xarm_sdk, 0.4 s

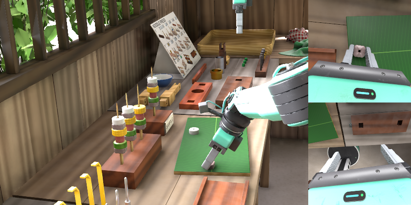R 472 -381 310, 0 0 -100, 0 -100 0, 110. L 558 167 29, 48 -10 -87, -21 -98 0, 30. Camera 476 1330 608, 18 -93 -32, -98 -17 -6
right.set_servo_cartesian([471.6, -381.0, 309.6, 180.0, 0.1, 0.0])
right.set_gripper_position(850)
left.set_servo_cartesian([557.7, 166.8, 29.2, 179.9, -29.6, -12.1])
left.set_gripper_position(236)

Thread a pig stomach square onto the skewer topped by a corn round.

right.set_servo_cartesian([471.3, -381.1, 309.7, 180.0, 0.1, 0.0])
left.set_servo_cartesian([557.8, 166.5, 33.6, 179.9, -29.6, -12.1])
left.set_gripper_position(224)
